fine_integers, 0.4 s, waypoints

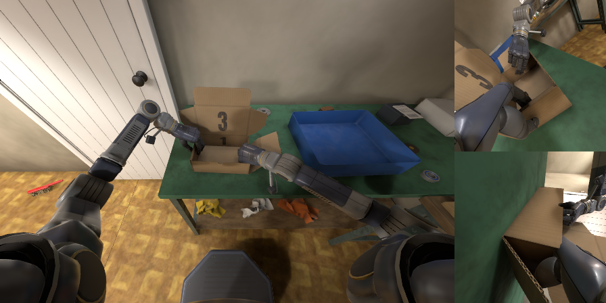R 538 -87 36, 81 -7 -58, 9 100 0, 0, tips 14 38 124, 23 50 125, 5 50 125, -10 43 56, -22 41 51. L 536 137 48, 2 -14 -99, 7 99 -14, 6, tips 16 -35 124, 24 -57 125, 8 -56 125, -11 -43 55, -22 -42 51. Base. Head 0 50. Camera 106 -1 555, 64 0 -76, 0 -100 0
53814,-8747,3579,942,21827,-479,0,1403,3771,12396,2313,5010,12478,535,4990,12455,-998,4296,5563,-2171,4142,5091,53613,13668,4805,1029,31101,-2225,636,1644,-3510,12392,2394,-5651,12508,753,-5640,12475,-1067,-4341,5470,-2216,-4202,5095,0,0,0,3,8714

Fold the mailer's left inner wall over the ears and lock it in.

54009,-8830,3312,906,21635,-474,17,1416,6214,11376,2043,3947,11991,507,3540,11506,-1029,4240,5575,-2052,3962,5263,53590,13862,3177,902,31360,-2126,2570,1607,-2445,12385,2385,-6788,12494,746,-6776,12462,-1060,-4141,5941,-2168,-4051,5285,7,-18,-7,6,8708
